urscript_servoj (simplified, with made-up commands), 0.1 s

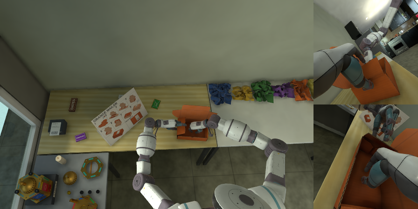R joints 73 41 -75 93 76 -47 -19, 701 -77 822, -1 1 -100, 45 89 0, 8, tips 22 38 152, 24 79 153, 8 54 88. L joints 59 26 -39 65 126 -78 -91, 731 42 914, -6 -73 -68, 11 67 -74, 56, tips 21 -4 153, 22 -105 155, 9 -56 79. Torso joints 513. Base. Camera 88 345 2578, 47 -9 -88, -20 -98 -1
right: servoj([1.2805, 0.7205, -1.3003, 1.6160, 1.3299, -0.8285, -0.3335])
right: rq_move(238)
right: set_thumb([0.022, 0.038, 0.152])
right: set_index([0.024, 0.079, 0.153])
right: set_middle([0.008, 0.054, 0.088])
left: servoj([1.0356, 0.4503, -0.6764, 1.1301, 2.2058, -1.3574, -1.5964])
left: rq_move(135)
left: set_thumb([0.021, -0.004, 0.153])
left: set_index([0.022, -0.105, 0.155])
left: set_middle([0.009, -0.056, 0.079])
set_torso([0.513])
set_base([0.000, 0.000, 0.0000])

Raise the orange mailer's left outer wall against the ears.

right: servoj([1.2680, 0.7156, -1.3062, 1.6002, 1.3273, -0.8151, -0.3482])
right: rq_move(227)
right: set_thumb([0.022, 0.036, 0.153])
right: set_index([0.023, 0.082, 0.154])
left: servoj([1.0398, 0.4453, -0.6721, 1.1245, 2.2115, -1.3611, -1.5961])
left: rq_move(132)
left: set_thumb([0.021, -0.003, 0.153])
left: set_index([0.022, -0.108, 0.155])
left: set_middle([0.009, -0.055, 0.079])
set_torso([0.512])
